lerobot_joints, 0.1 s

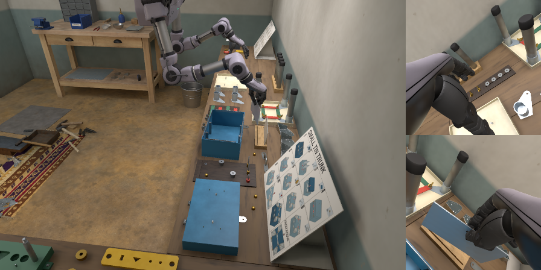R joints 9 10 102 17 -72 -11, 532 -299 1010, 4 0 -100, 97 22 4, 0, tips 15 41 124, 21 52 125, 5 52 125, -12 42 56, -28 39 52. L joints -6 7 126 5 -82 4, 423 293 1048, 0 0 -100, -100 0 0, 96, tips 15 12 123, 26 -105 124, 5 -106 125, -16 -106 122, -40 -102 103. Torso joints 636. Base. Camera 427 -1549 1623, -11 83 -55, 99 13 0
{"right_j1.pos": 8.7, "right_j2.pos": 9.5, "right_j3.pos": 101.9, "right_j4.pos": 16.6, "right_j5.pos": -71.8, "right_j6.pos": -10.6, "right_grip.pos": 0, "right_thumb_x.pos": 14.8, "right_thumb_y.pos": 41.3, "right_thumb_z.pos": 123.7, "right_index_x.pos": 20.9, "right_index_y.pos": 52.3, "right_index_z.pos": 125.3, "right_middle_x.pos": 5.0, "right_middle_y.pos": 51.9, "right_middle_z.pos": 124.8, "right_ring_x.pos": -11.7, "right_ring_y.pos": 42.0, "right_ring_z.pos": 56.2, "right_little_x.pos": -27.6, "right_little_y.pos": 39.3, "right_little_z.pos": 51.5, "left_j1.pos": -6.4, "left_j2.pos": 6.9, "left_j3.pos": 125.9, "left_j4.pos": 5.1, "left_j5.pos": -82.4, "left_j6.pos": 4.1, "left_grip.pos": 100, "left_thumb_x.pos": 15.0, "left_thumb_y.pos": 12.0, "left_thumb_z.pos": 123.1, "left_index_x.pos": 25.9, "left_index_y.pos": -105.4, "left_index_z.pos": 124.4, "left_middle_x.pos": 5.0, "left_middle_y.pos": -106.2, "left_middle_z.pos": 125.3, "left_ring_x.pos": -16.1, "left_ring_y.pos": -106.3, "left_ring_z.pos": 121.7, "left_little_x.pos": -39.7, "left_little_y.pos": -102.0, "left_little_z.pos": 103.2, "t1.pos": 636.3, "forward.pos": 0.0, "left.pos": 0.0, "turn_left.pos": 0.0}

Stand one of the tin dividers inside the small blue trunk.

{"right_j1.pos": 5.4, "right_j2.pos": 16.1, "right_j3.pos": 107.6, "right_j4.pos": 31.1, "right_j5.pos": -75.0, "right_j6.pos": -21.3, "right_grip.pos": 0, "right_thumb_x.pos": 18.9, "right_thumb_y.pos": 70.8, "right_thumb_z.pos": 108.9, "right_index_x.pos": 19.9, "right_index_y.pos": 35.4, "right_index_z.pos": 117.3, "right_middle_x.pos": 5.0, "right_middle_y.pos": 37.4, "right_middle_z.pos": 116.8, "right_ring_x.pos": -11.5, "right_ring_y.pos": 41.3, "right_ring_z.pos": 56.5, "right_little_x.pos": -27.3, "right_little_y.pos": 39.5, "right_little_z.pos": 51.1, "left_j1.pos": -6.4, "left_j2.pos": 6.7, "left_j3.pos": 125.9, "left_j4.pos": 4.9, "left_j5.pos": -82.4, "left_j6.pos": 4.0, "left_grip.pos": 100, "left_thumb_x.pos": 15.0, "left_thumb_y.pos": 11.9, "left_thumb_z.pos": 123.1, "left_index_x.pos": 25.9, "left_index_y.pos": -105.4, "left_index_z.pos": 124.4, "left_middle_x.pos": 5.0, "left_middle_y.pos": -106.2, "left_middle_z.pos": 125.3, "left_ring_x.pos": -16.1, "left_ring_y.pos": -106.3, "left_ring_z.pos": 121.7, "left_little_x.pos": -39.7, "left_little_y.pos": -102.0, "left_little_z.pos": 103.2, "t1.pos": 636.4, "forward.pos": 0.0, "left.pos": 0.0, "turn_left.pos": 0.0}
